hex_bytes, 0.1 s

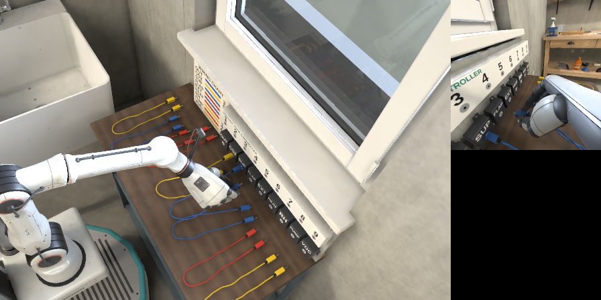R 100 1155 618, 51 79 35, 57 0 -82, 0, tips 23 51 175, 23 82 176, 9 64 89, -15 61 79, -31 60 72. Base. Camera 1248, 5 83 55, 100 -7 0

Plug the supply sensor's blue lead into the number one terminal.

85C7467967F9802808FFF80680C7FC8067ED7FA800800800800800800800800800800800800
